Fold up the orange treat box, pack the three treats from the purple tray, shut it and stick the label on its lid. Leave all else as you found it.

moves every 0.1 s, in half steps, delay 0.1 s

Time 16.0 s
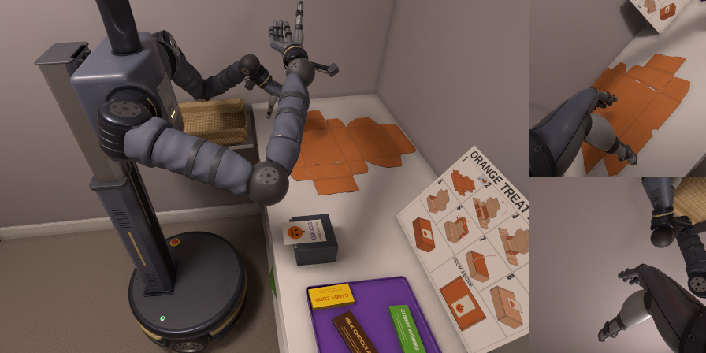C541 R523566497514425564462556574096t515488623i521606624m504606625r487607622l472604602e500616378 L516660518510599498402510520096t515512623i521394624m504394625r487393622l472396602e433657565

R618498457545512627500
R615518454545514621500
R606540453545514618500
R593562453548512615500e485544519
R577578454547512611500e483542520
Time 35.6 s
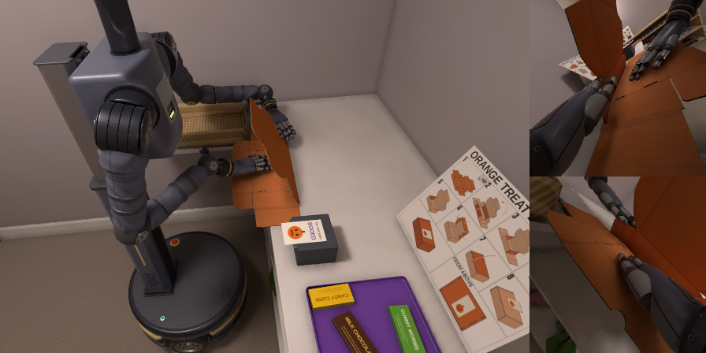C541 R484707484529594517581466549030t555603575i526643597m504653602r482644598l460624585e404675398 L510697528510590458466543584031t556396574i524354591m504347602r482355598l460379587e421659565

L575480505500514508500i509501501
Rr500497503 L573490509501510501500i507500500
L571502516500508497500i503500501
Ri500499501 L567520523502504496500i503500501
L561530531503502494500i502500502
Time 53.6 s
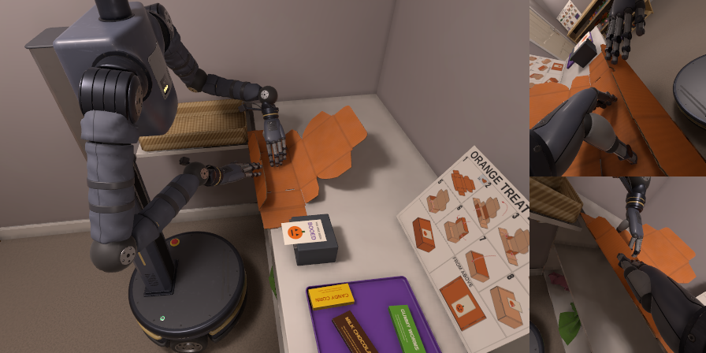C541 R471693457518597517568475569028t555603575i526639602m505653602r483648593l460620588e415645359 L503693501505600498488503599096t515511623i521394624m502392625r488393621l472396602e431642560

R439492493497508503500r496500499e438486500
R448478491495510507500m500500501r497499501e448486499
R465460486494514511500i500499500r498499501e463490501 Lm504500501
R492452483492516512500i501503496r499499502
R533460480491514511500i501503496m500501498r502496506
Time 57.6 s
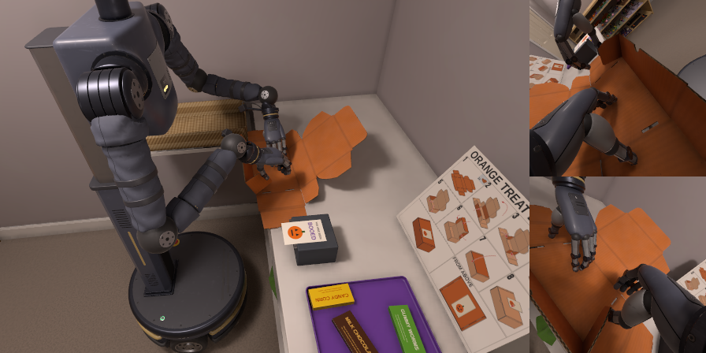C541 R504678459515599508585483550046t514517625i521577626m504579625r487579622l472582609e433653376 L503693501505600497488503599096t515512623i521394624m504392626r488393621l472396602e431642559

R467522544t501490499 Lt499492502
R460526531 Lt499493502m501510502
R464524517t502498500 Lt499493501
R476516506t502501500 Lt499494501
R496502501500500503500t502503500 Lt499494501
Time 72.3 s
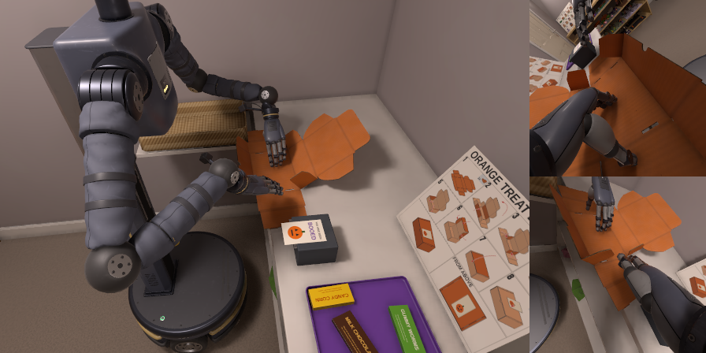C541 R483677420491599504571504570030t555604575i526643597m504653602r482645597l461623585e428623334 L503693501505600497489503599096t515513622i521394624m504395625r488393621l472396602e431642559

R427572494522500504500
R441582510520504504500 Lm500510502
R459588521514504503500
R485590522508504503500 Lt502495501
R511586517
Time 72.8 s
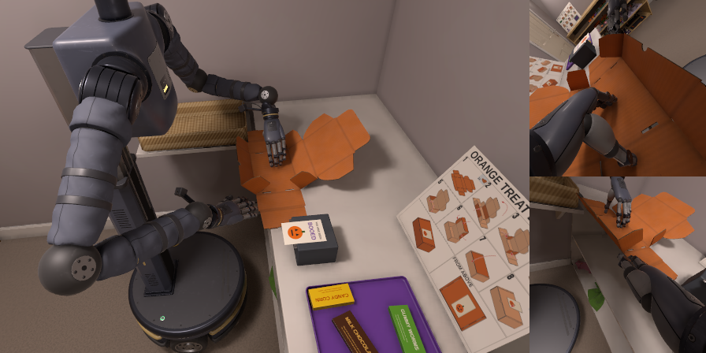C541 R466696419487597522571493570030t555604575i526643597m504653602r482645597l461623585e415619332 L503693501505600497489503599096t515513622i521394624m504395625r488393621l472396602e431642559

R539558513
R555522510
R545484499499496499500 Lm501509502
R525458488497490497500
R516450482496482493500
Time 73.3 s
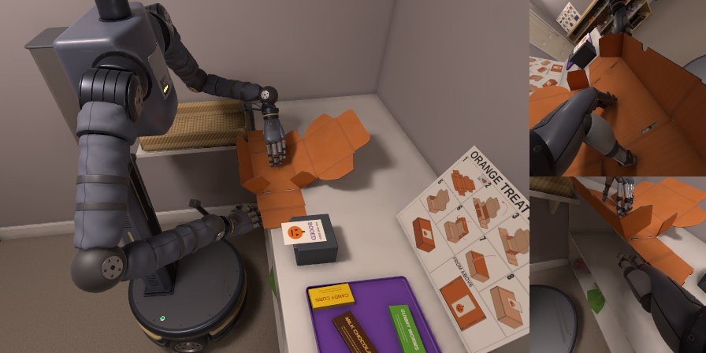C541 R473709422487596524571492570030t555604575i526643597m504653602r482645597l461623585e423626336 L503693501505600497489503599096t515513622i521394624m504394625r488393621l472396602e431642559

R522450480495476491500
R526456481495470488500
R529462487495466488500m500502497
R529468496496464487500
R530470503496464487500m500503496
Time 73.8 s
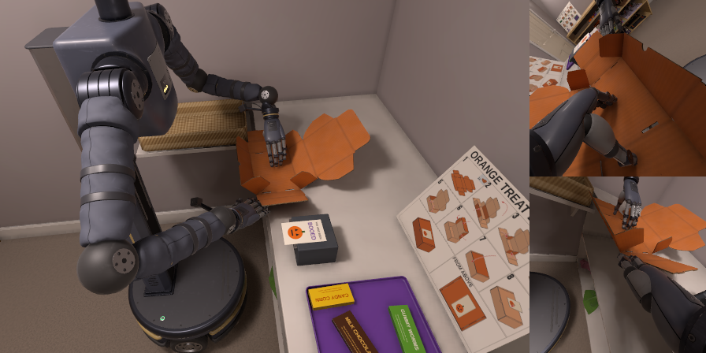C541 R478697417491598516552491585029t555604575i526643597m504651604r482645597l461623585e435614329 L503693501505600497489503599096t515513622i521394624m504394625r488393621l472396602e431642559

R529476508498464486500m500503497 Lm500509502
R529478514499466487500m501504496
R529480523502466487500 Lm500508502
R524484532503468489500
R514492545503480492500m502505494
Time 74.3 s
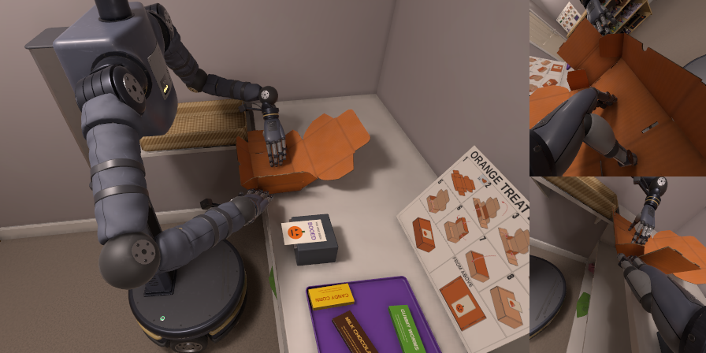C541 R486691419499599512520488597029t555604575i526643597m503652604r482645597l461623585e444612330 L503693501505600497489503599096t515513622i521394624m504394625r488393621l472396602e431642559

R503498548502492496500 Lm499508502
R494494517494506500500
R490490474489516502500m502504495
R485496454489520502500
R481506452489520502500 Lm500508502
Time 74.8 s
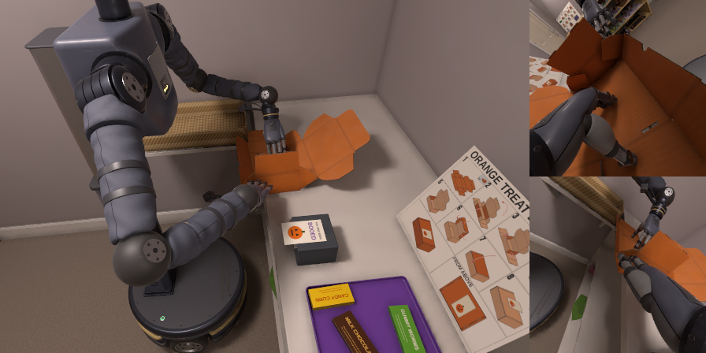C541 R486688423501600509516491598031t555604575i526643597m505655600r482645597l461623585e446614332 L503693501505600497489503599096t515513622i521394624m504394625r488393621l472396602e431642559

R478514455489522502500
R475518458489520502500m501500500
R460506468491500502500m500498502 Lm500507502
R447488481496480501500m499497503
R455470504499472501500m499498503
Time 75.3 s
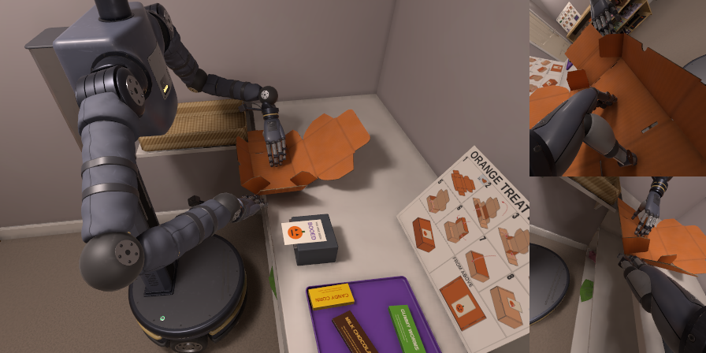C541 R478691411500600500530500595031t555604575i526643597m506656599r482645597l461623585e438606326 L503693501505600497489503599096t515513622i521394624m504394625r488393621l472396602e431642559

R471456524499472501500
R492442545496478501500
R510436561493484501500m500499501 L495520507
R526444571490494504500 L492500510503496503500
R536456572486504505500 L488472514503492503500
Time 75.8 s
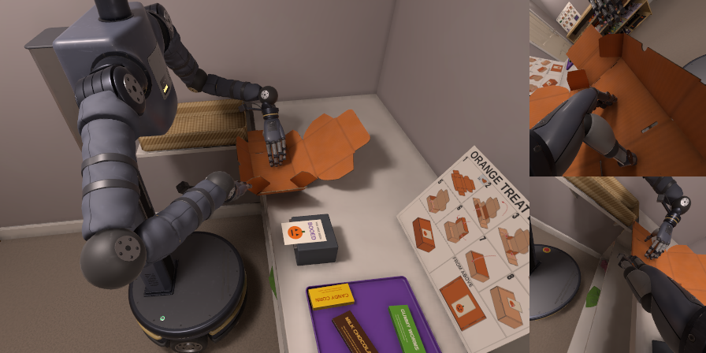C541 R471678419501600497508503600030t555604575i526643597m505654602r482645597l461623585e442606327 L503693501505600497489503599096t515512622i521394624m504394625r488393621l472396602e431642560

R543470574481512503500 L489452521501486501500t501500501
R546482574479520503500 L490448525499480501500t499503501m500497499
R549498572479524503500 L490458534499474501500m500494498
R551510570479526503500 L491468541497470500500t499502500m500494498
R549522566480526505500 L492474545497466500500e452486522
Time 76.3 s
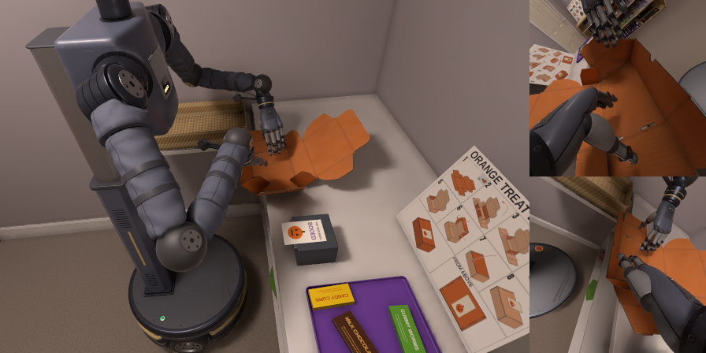C541 R483671438495598480520521596030t555604575i526643597m505653602r482645597l461623585e461626348 L500683507504600498474503596096t516512623i521394624m504397626r488393621l472396602e425638566

R547534563483526505500 L492474545497464500500e451486518
R536554551489518502500 L488476541499466499500
R522570536494510500500 L483482532499466499500
R511570517 L475492517500464500500
R503558503 L470500503500464500500
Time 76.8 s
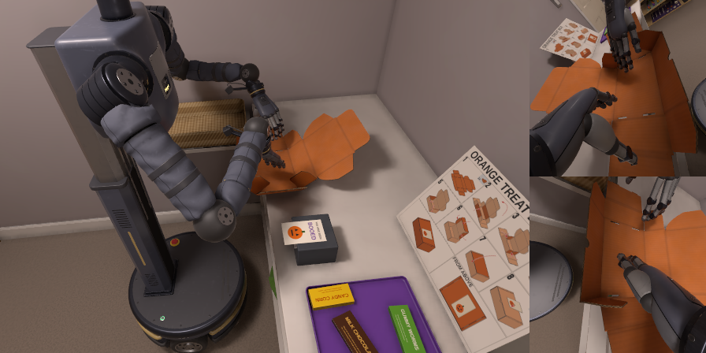C541 R493682453486594468537535586030t555604575i526643597m505653602r482645597l461623585e470636371 L498676518505600497444505583096t515512623i521394624m504394625r488393621l472396602e411634571

R499544496501500499500 L464508493499466499500
R497536494 L458512487499466499500
R495526494m499499501 L455516484499466499500
L458516484497466497500e421522437
Rm500496505 L460516485499464499500
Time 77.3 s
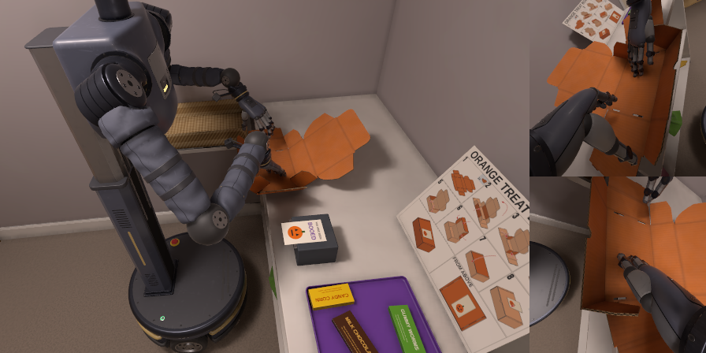C541 R494692453488595471539531587032t555604575i526643597m504657597r482645597l461623585e467638370 L487678516507600498420507560096t515512623i521394624m504394625r488393621l472396602e393636564

L460516485497464500500
Rm500495506 L458516484497466500500
Rm500494507 L461516487499468499500
R500512497 L475510493500478500500
Rm500494507
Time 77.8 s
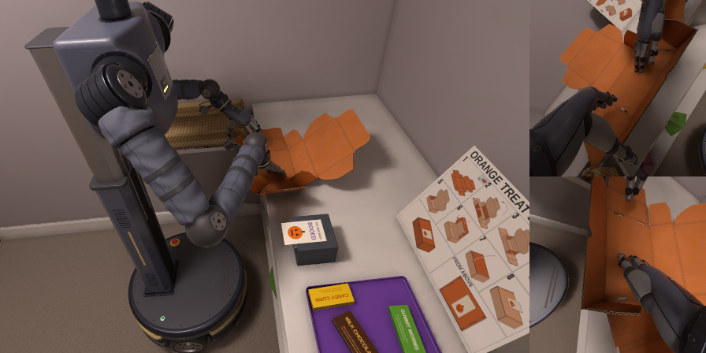C541 R494692453489595472539530587031t555604575i526643597m504657597r482645597l461623585e466639369 L476682512510600498405510530096t515512623i521394624m504394625r488393621l472396602e372639542

hold
Rm500494508
Rm500494508 L504504502500500500500t500492501i500503501m500504500r500504500l500502501
Rm499493508 L519512515498498489500t500484501i500511501m500512500r500512500l501508504
Rm499492509 L537522529495496480500t500484501i500511501m500512500r500512500
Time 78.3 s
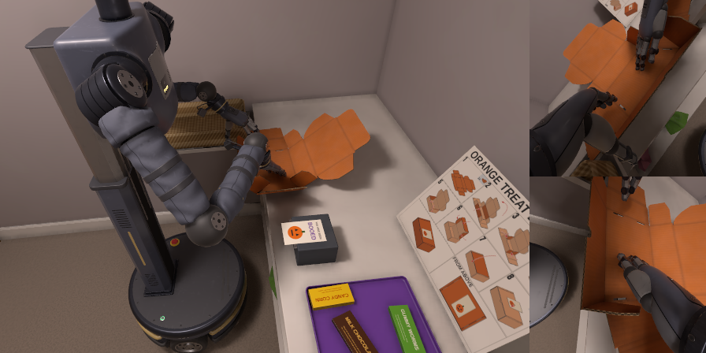C541 R494692453489596473539529587031t555604575i526643597m505656599r482645597l461623585e466638369 L474682512510600498404510527096t515511623i521395624m504395625r488394621l472396602e370639539

L545526529495496486500t500487500i500512500m500512500r500512500l500506503
Rm499490511 L546520518497498494500t500487500i500511500m500512500r500512500l500505502
L539500507t499499500i500512500m500512500r500512500l500511503
Rm500490511 L531484501t499496500i500501500m500503500r500505500l500509503
L530474497t500490500i500500501m500498500
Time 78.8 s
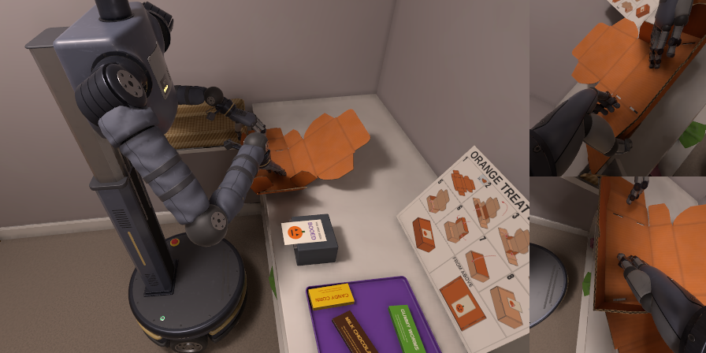C541 R494692454489596473539529588031t555604575i526643597m504655600r482645597l461623585e466639369 L485686517519598496405520524061t515490624i521414626m504415625r488415621l472408608e375641542

Rm500490511 L529470493t501475497i500505500m500499500
Rm500489511 L529472484t503464492i500515499m500505499
R497514494488500508500 L531474475t503467491i500516499m500507499
L529480463t499514502i500500499m500505500r500505500l500505500
L523488454t498530505i500494500
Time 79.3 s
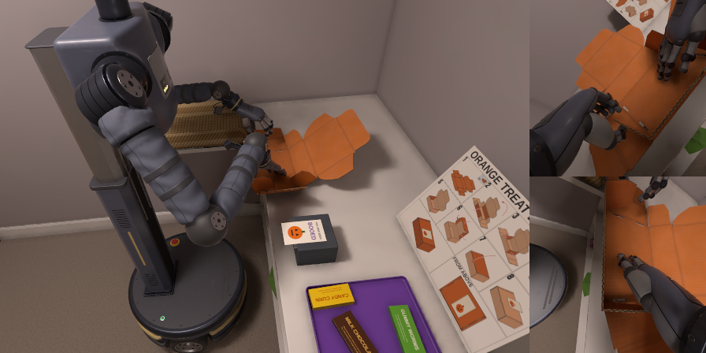C541 R494692454489596473539529588030t555604575i526643597m504654601r482645597l461623585e466639370 L492679514520598496405520524023t516461619i521427625m504419624r488415621l472413610e384646540

L514498447t498536505
L505508444t500523500
Rm500489511 L497518443t502513499
L487526447t502505499e487500474
L477530456t503500500e476492492
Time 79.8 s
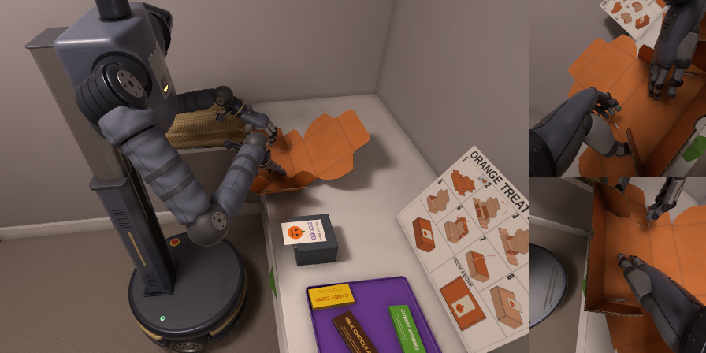C541 R494692454489596473539529588030t555604575i526643597m504654601r482645597l461623585e466639370 L495679500519598496405520524062t513497624i521421625m504421625r488420621l472419610e388651529

R496516493 L472532472t503496501e473488503
L478524485t503494501e478490512
L487512495t502493501e492494518
L507486505501500507500t502493500e522506515
L526460514502500514500t502494500
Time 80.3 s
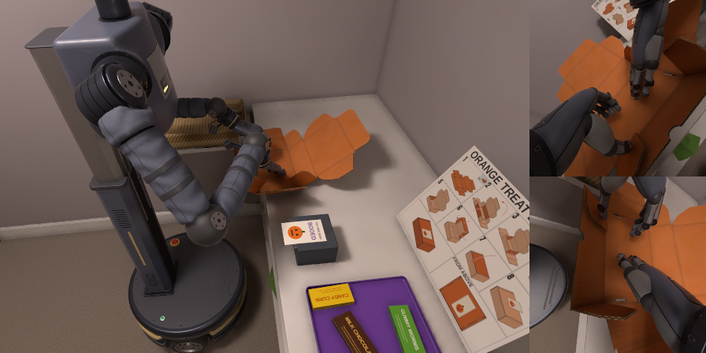C541 R494692454489596473539529588030t555604575i526643597m504654601r482645597l461623585e466639370 L489685493520598496405520524056t515492624i521421625m504421625r488420621l472419610e383649530

Rm500489512 L537442534504490516500t501495500
L537438553504480516500t500498500
Rm500488512 L534444564502476514500t499499500
Rm500490510 L532454571501474513500
L526476576499472511500
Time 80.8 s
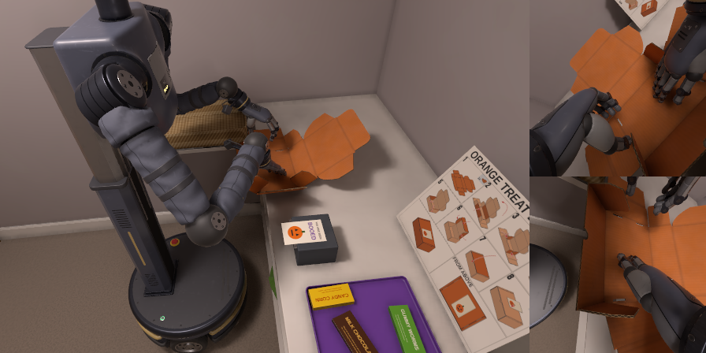C541 R494692454489596473539529588030t555604575i526643597m504654602r482645597l461623585e466638370 L496671503507600500401507513050t516486624i521421625m504421625r488420621l472419610e399654531

Rm500489511 L522498580500470508500
L516514583500468506500
L516522583500466506500
L531532572500470506500
Rm500488511 L547540557498474504500
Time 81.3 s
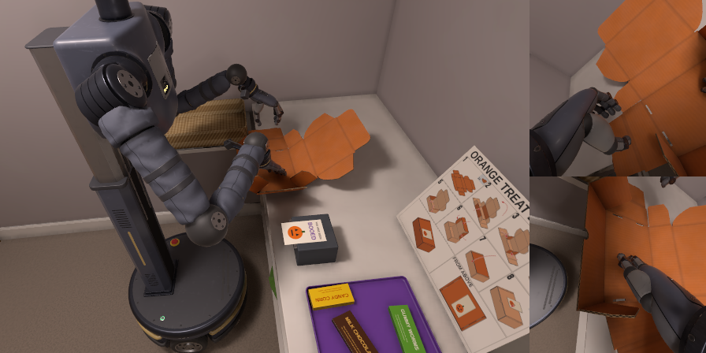C541 R494692454489596473539529588030t555604575i526643597m504654602r482645597l461623585e466638370 L501670525499600499401499484050t515486624i521421625m504421625r488420621l472419610e406655532

L565546541500480503500
L575550529500482503500e561502501
L569552516500480506500e560498510
Rm500488512 L556550508497476508500e557498497
L540542499495482510500e545496499
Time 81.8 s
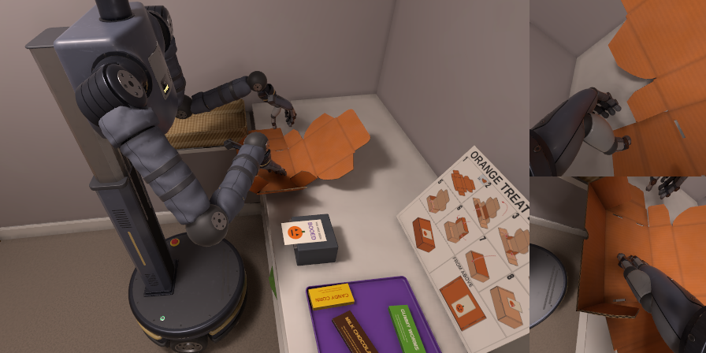C541 R494692454489596473539529588030t555604575i526643597m504653601r482645597l461623585e466639370 L517683536495600497407494464050t515486624i521421625m504421625r488420621l472419610e420656532

Rm501488512 L523530493495490510500e531492513
L512516481e518496508
Rm500488512 L507506466
L503500462500506500500
L499494466500512500500
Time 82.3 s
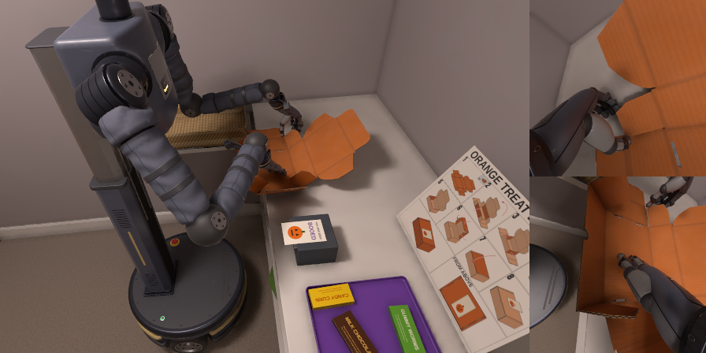C541 R494692454489596473539529588030t555604575i526643597m504653602r482645597l461623585e466639370 L523690532489599493411487456050t515486624i521421625m504421625r488420621l472419610e428655532

L481486479500520500500
L461478495500528500500
L459470500500534500500
L466466496501536501500
Rm500488512 L475466485500536503500
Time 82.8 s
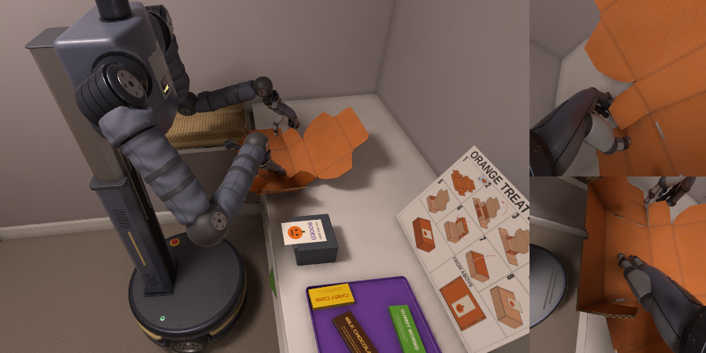C541 R494692454489596473539529588030t555604575i526643597m504654602r482645597l461623585e466639370 L517686527488599496405487472050t515486624i521420625m504421625r488420621l472419610e422654536

L481468474501536504500
L489474461501536504500
L494484454500532500500i501501500
Rm501488512 L500496449500522497500
L505506444499510493500
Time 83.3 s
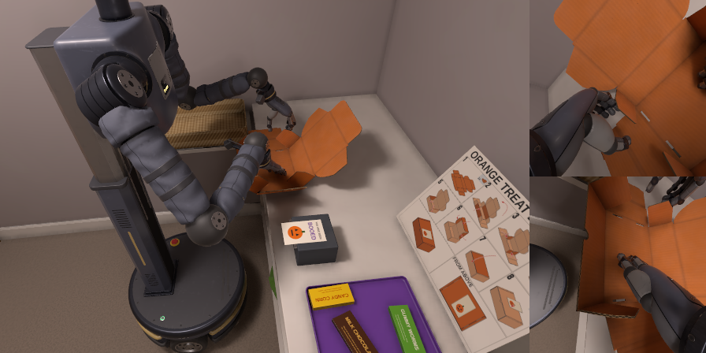C541 R494692454489596473539529588030t555604575i526643597m504653602r482645597l461623585e466639370 L511677520486599502401486505050t515486624i521420625m504421625r488420621l472419610e422652543

L514518441498500489500
L518528443498494489500
L523536452498492489500i500500501
L527540464499492490500
L522532480499494493500
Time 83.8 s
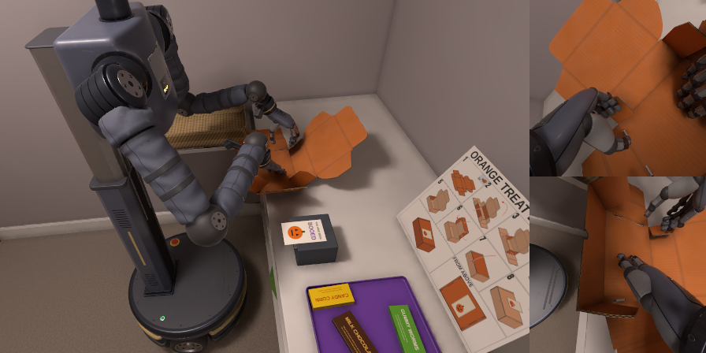C541 R494692454489596473539529588030t555604575i526643597m505654602r482645597l461623585e466639370 L515682504495600501400495508049t515486624i521422625m504421625r488420621l472419610e422655534

L513516491499498496500i500499500
L505480490500508500500
L495446486501518504500
Rm500487512 L469430490501528501500
L442432502499534496500
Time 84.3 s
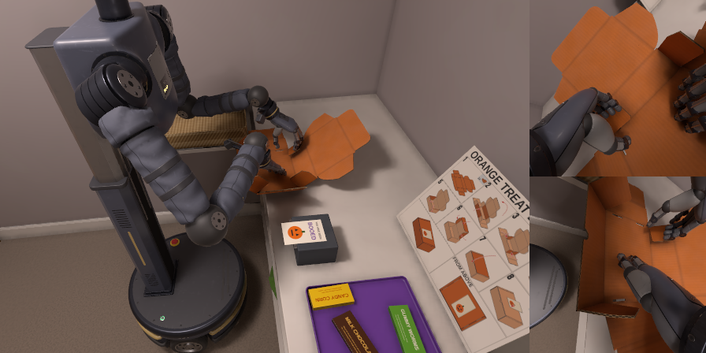C541 R494692454489596473539529588030t555604575i526643597m505654602r482645597l461623585e466639370 L517681500497600501401497512050t515486624i521421626m504421625r488420621l472419610e424655532

L439444513495534494500
L452456519493534495500
L483476526490534498500
L513494535486534502500
L532506541483534505500
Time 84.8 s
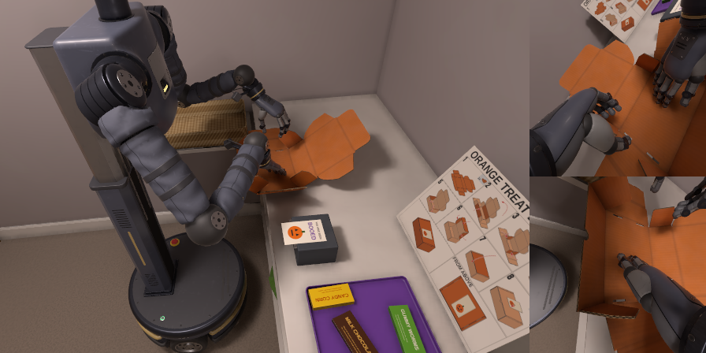C541 R494692454489596473539529588030t555604575i526643597m504653602r482645597l461623585e466639370 L505667503502600497410503543050t515486624i521421626m504421625r488420621l472418610e418651547

L538510544481534506500
L540512544480532505500
Rm500488512 L542514543480532505500
L543514542481532503500
L542514537483530505500
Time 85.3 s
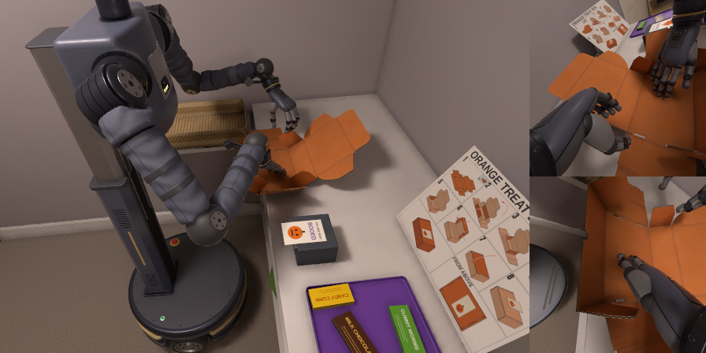C541 R494692454490596473539529588030t555604575i526643597m504653602r482645597l461623585e466639370 L514669514494598481427509568050t515486624i521421626m504421625r488420621l472418610e427643559

L527510524489520502500
hold
hold
Rm500488512
hold
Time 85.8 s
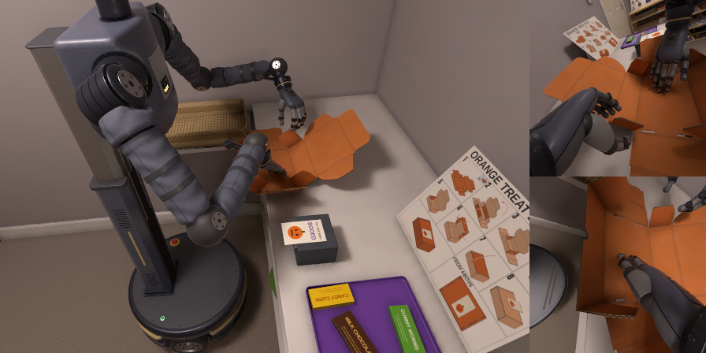C541 R494692454490596473539529588030t555604575i526643597m504653602r482645597l461623585e466639370 L520671519489596474438514577050t515486624i521421626m504421625r488420621l472418610e435641560

Lt513494501i500491499m500496501r500499500
Lt540474494i502471495m500484502r499490501l499497499
Lt553451479i504451484m500451495r498469498l497489497
Lt540435462i505452477m500443487r496451488l492473489
Lt503433454i503468480m501448476r496449477l490465480
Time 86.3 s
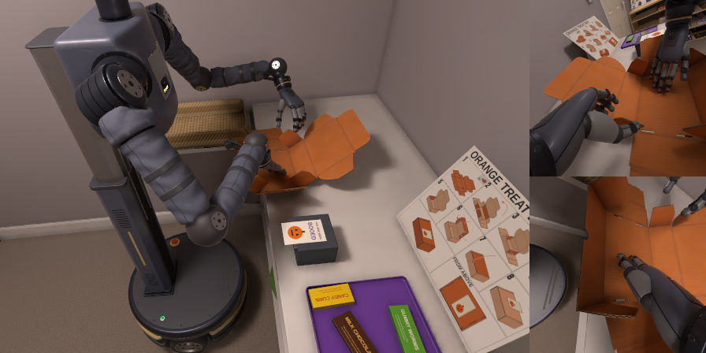C541 R494692454490596473539529588030t555604575i526643597m504653602r482645597l461623585e466639370 L520671519489596474438514577052t553464620i523392621m504401628r487408623l471415609e435641560

Lt485454467m501472481l492474483
Lt485478484i501492492m501486487l496487489
Lt493493494m500495495r499494494l499496496
L503502500499500501500t497498498l499498497
L496508498487502506500t498499500l499498497
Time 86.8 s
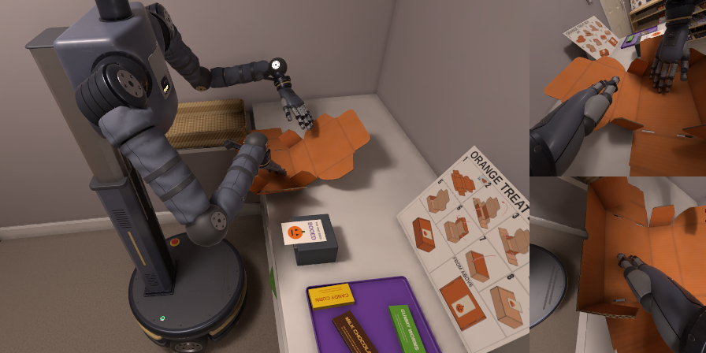C541 R494692454490596473539529588030t555604575i526643597m504653602r482645597l461623585e466639370 L520671519489596474438514577030t558397574i527358598m505347602r483357599l461380589e435641560

L487516495474502510500l499498497
L483522494468500513500
L483522494468500513500
L485520495470500514500
L483520494470502514500
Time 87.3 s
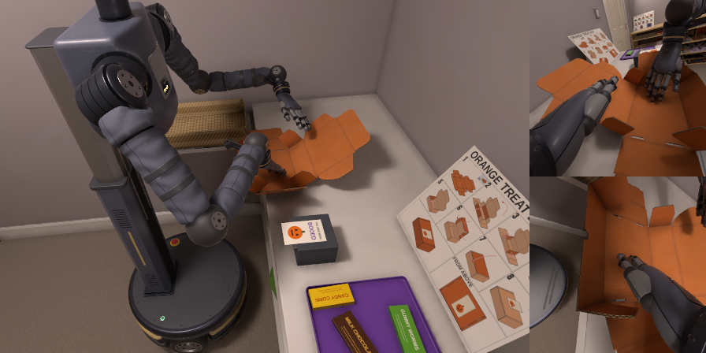C541 R494692454490596473539529588030t555604575i526643597m504653602r482645597l461623585e466639370 L516674517481587454437525573029t556396574i527357597m504347602r482355597l461380589e434643557

L485522495470502514500
L485524495473500511500
L482530495483500508500
L480534496493500504500
Rm501488511 L485530498
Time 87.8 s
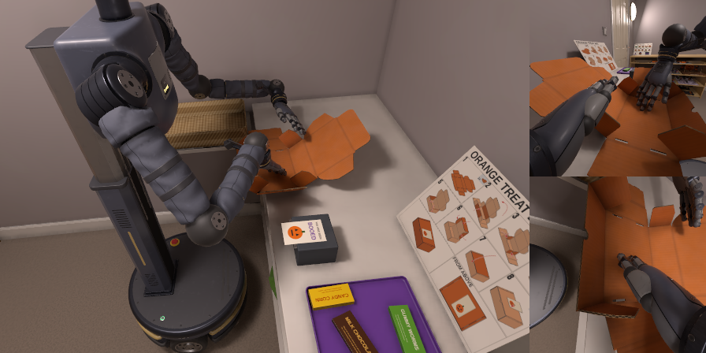C541 R494692454490596473539529588030t555604575i526643597m504653602r482645597l461623585e466639370 L510680514472570434434536566029t556396574i527357597m504347602r482355597l461380589e434646552

L487524498
L485514498500500497500
L478508496500502492500
Rm500488512 L472508496502502490500l499499498
L472508496502500490500
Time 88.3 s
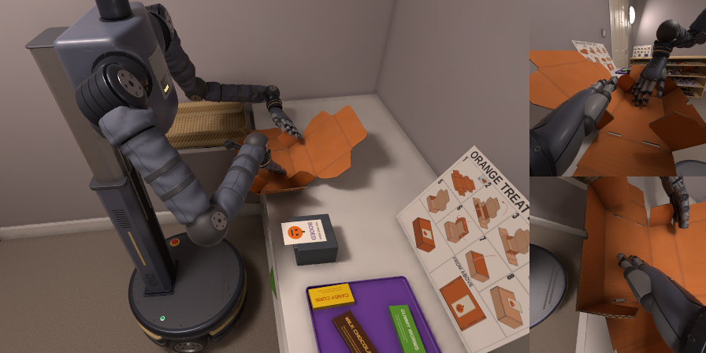C541 R494692454489596473539529588030t555604575i526643597m505653602r482645597l461623585e466639370 L506684513475570433436539566029t556396574i527357597m504347602r482355597l461377586e429648551

L473512495503500492500
L475514493503500492500l498500499
L475516493502500490500l498500499
L473518495500502492500l498501499
L476522495502502493500l498501499
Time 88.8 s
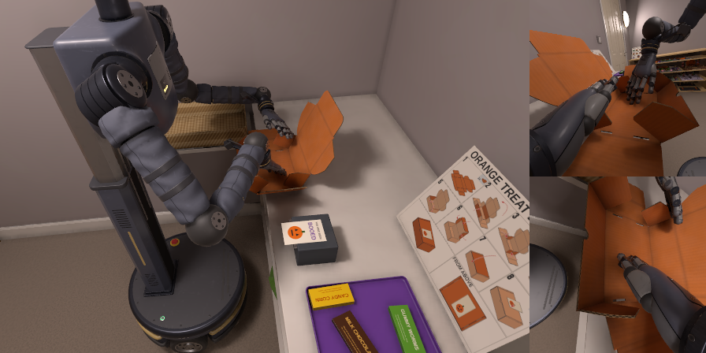C541 R494692454489596473539529588030t555604575i526643597m504654601r482645597l461623585e466639370 L500686512485574435441546566029t556396574i527357597m504347602r482355597l461376584e420649550

L479524495502500493500l498501499
L482526495503500494500l497501498
R498512491 L482526495502500496500l496500498
R496484493 L489520497501500499500l496500497
R490450495490502507500m501487513e525484507 Ll497501499
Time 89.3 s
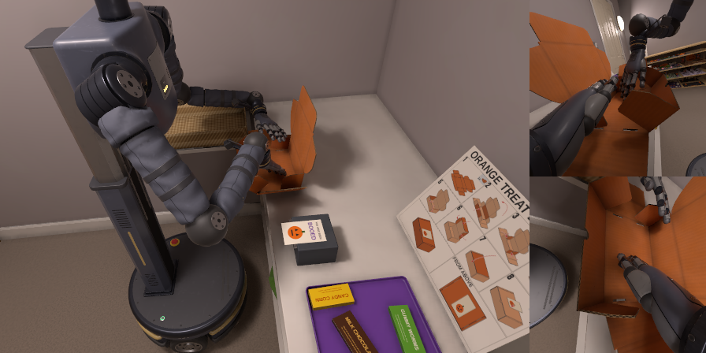C541 R494692454489596473539529588030t555604575i526643597m504654601r482645597l461623585e466639370 L494690511493576436446551567029t556396574i527357597m504347602r482355597l460374580e413650548

R477436505497502503500 Ll498503502
R458440514506502497500m500504496 Ll499504504
R437456523514504495500m499508493 Ll499504505
R419470530520504492500m499509492 Ll499504506
R411486533522506488500m500507492 Ll499504506
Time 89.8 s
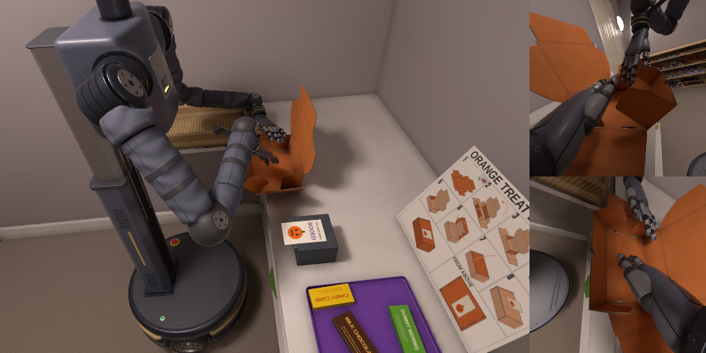C541 R485678456489597477541526588026t555604575i526643597m505646610r482645597l461623585e467638368 L494691511493577436447551567029t556396574i527357597m504347602r482355597l459374578e412650548

R411500536523508487500m500504495 Ll500504507
R411516536525508488500
R410528538525508488500 Ll500505507
R413536538523510487500
R419540542522510485500 Ll498505506
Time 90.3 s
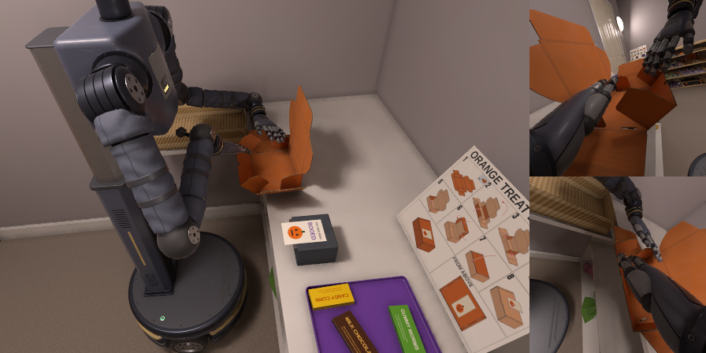C541 R461679466500600499549501587030t555604575i526643597m504653602r482645597l461623585e447647367 L494691511494577436447552567029t556396574i527357597m504347602r482355597l460374581e412650548

R434554541519512488500e415518510 Ll498505506
R454570539513514491500e431516519 Ll498505506
R474578537509514495500 Ll498505506
R491574538507514496500 Ll497506507
R518550538506512495500
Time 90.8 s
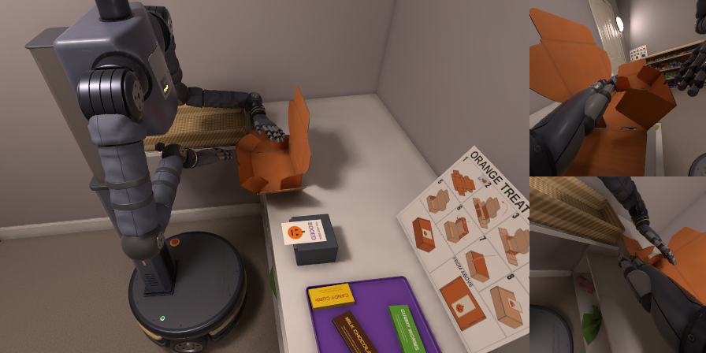C541 R445695478510599513558483580030t555604575i526643597m504653602r482645597l461623585e425652371 L494690511494577436447552567029t556396574i527357597m504347602r482355597l461376583e412650548

R541522536504510496500 Ll497506507
R543494523 Ll497507508
R534474507497500503500
R527464500494496505500 Ll497508508
R523466498491494508500l499500500 L499512499501500507500l497509508
